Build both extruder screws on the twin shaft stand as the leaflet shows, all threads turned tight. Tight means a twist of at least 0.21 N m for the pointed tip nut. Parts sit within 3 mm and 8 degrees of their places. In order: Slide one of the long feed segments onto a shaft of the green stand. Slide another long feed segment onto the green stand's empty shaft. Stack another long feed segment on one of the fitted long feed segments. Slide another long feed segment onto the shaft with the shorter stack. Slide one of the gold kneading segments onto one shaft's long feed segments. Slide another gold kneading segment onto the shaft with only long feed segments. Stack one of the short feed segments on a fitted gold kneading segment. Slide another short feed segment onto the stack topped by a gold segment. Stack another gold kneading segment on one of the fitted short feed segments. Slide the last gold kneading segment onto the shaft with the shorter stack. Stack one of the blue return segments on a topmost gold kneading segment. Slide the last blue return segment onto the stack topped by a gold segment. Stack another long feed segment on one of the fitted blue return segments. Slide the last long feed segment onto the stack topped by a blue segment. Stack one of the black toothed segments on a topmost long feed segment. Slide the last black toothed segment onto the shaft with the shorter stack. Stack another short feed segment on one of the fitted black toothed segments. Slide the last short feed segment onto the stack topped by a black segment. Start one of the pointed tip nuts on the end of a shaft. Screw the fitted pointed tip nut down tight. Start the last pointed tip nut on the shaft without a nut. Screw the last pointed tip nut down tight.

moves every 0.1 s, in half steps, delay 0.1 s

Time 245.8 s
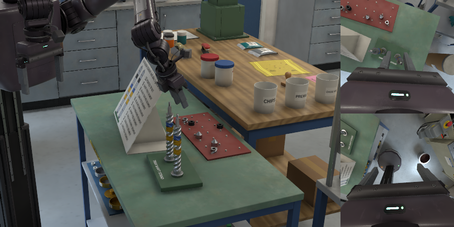C523 R413616567500600500443500418110e337541560 L510661644535592518551498414035e473560695

L522532559483526517500e517566622
L522532559483526517500e505572614
L523530558482528515500e494570601
L522530559482528515500e486570593
L521532561485528514500e482564573
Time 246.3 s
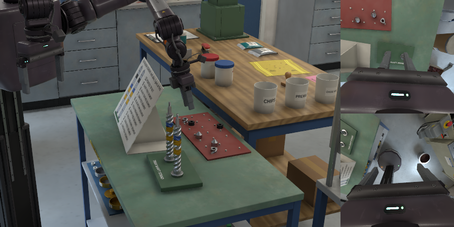C523 R414616568500600500443500418110e337541560 L517670660521598495529489405035e475576728

L524534566486530512500e480558559
L526534570485530511500e479554551
L529538577485532507500
L532540584489534502500
L535540586492532497500
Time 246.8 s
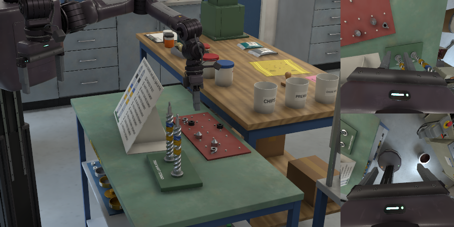C523 R414616568500600500443500418110e337541560 L525680679506597477503477403035e469591745

L535540586494530491500
L535542586498530486500
L538540585499528480500e492522511
L538538585502526477500e490526515
L537538583504524473500e489514512
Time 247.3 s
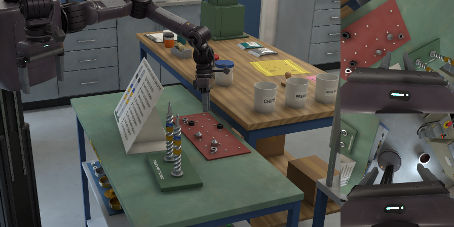C523 R414616568500600500443500418110e337541560 L535692703507595471473474407035e465596750

L538534578504522471500e488512511
L536534577504520471500
L535536579504520471500
L536532574504522471500
L531528566502520472500
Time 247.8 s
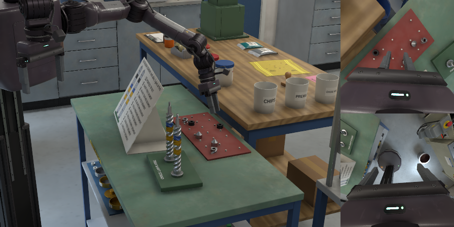C523 R414616568500600500443500418110e337541560 L546703726525592471449487415035e462600753

L527524556502516477500
L517518542503510482500
L512510525501508488500
L504504512
L499500502
